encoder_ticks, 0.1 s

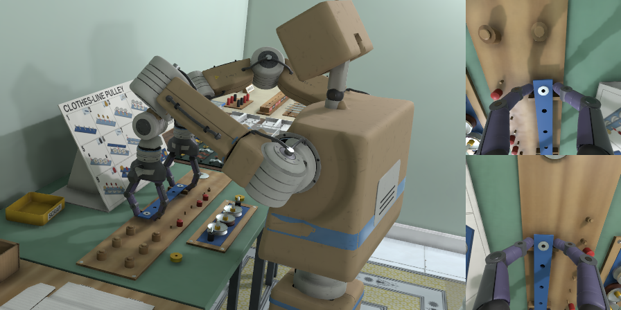R joints 116 -6 -130 65 -60 37 -28, 483 -104 25, 0 0 -100, -98 -19 0, 32, tips 0 -25 146, 0 24 147. L joints 120 2 -125 83 -59 29 3, 442 111 26, 1 0 -100, 98 19 0, 32, tips 0 24 146, 0 -24 147. Torso joints 372. Base. Camera -325 1147 635, 44 -84 -32, -87 -49 9
3371,1983,571,2782,1367,2472,1725,32,0,-25,146,0,24,147,3409,2065,629,2996,1381,2376,2081,32,0,24,146,0,-24,147,372,0,0,2048

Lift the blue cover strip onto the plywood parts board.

3371,1982,571,2782,1367,2473,1725,46,0,-32,146,0,31,147,3409,2066,629,2996,1381,2376,2081,61,0,40,146,0,-39,147,372,0,0,2048
